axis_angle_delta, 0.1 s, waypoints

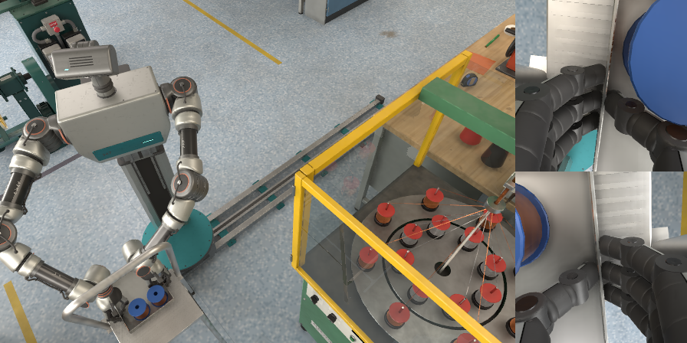R 574 -250 804, 23 -4 -97, 29 -95 10, 0, tips 0 -9 144, 23 6 146, 0 6 146, -23 5 146. L 513 -60 806, 16 16 -97, 33 -94 -10, 0, tips 0 10 144, 23 -4 146, 0 -5 146, -23 -5 146. Base. Camera 1235 162 2277, -59 18 -79, 36 93 -5

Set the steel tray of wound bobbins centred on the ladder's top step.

right position: 0.0 0.1 0.0; rotation: 0.24 0.06 -0.97 0.5; thumb: 0.0 2.0 -1.1; index: 0.0 -1.4 -0.7; middle: 0.0 -1.3 -0.6; ring: 0.0 -1.1 -0.5
left position: -0.1 0.1 -0.1; rotation: 0.00 -0.40 -0.92 0.5; thumb: 0.0 -2.3 -1.3; index: 0.0 1.2 -0.6; middle: 0.0 1.2 -0.6; ring: 0.0 1.4 -0.7
base: 0.0 0.0 0.0
